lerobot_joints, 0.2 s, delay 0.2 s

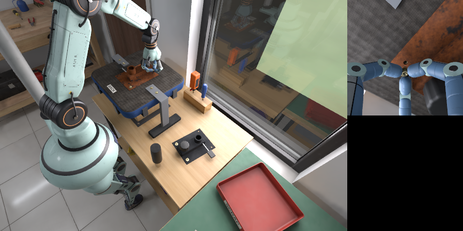R joints -13 23 104 -2 48 -85, 468 106 267, 0 0 -100, -16 99 -1, 11, tips 0 -14 132, 12 6 132, -12 7 132. Torso joints 315. Base. Camera 12 -586 916, 40 46 -79, 75 -66 0
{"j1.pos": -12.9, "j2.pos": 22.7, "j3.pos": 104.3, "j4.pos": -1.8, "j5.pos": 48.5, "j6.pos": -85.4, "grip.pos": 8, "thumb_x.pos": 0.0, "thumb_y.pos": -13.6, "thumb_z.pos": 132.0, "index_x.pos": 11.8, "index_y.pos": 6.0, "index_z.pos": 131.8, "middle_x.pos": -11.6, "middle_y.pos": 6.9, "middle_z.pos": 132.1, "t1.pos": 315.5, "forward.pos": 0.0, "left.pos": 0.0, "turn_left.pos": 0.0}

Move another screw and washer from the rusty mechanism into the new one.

{"j1.pos": -4.2, "j2.pos": 20.5, "j3.pos": 103.7, "j4.pos": 0.4, "j5.pos": 52.1, "j6.pos": -91.8, "grip.pos": 0, "thumb_x.pos": 0.0, "thumb_y.pos": -10.3, "thumb_z.pos": 130.0, "index_x.pos": 6.9, "index_y.pos": 3.9, "index_z.pos": 128.8, "middle_x.pos": -6.5, "middle_y.pos": 4.1, "middle_z.pos": 128.9, "t1.pos": 315.6, "forward.pos": 0.0, "left.pos": -0.1, "turn_left.pos": 0.0}
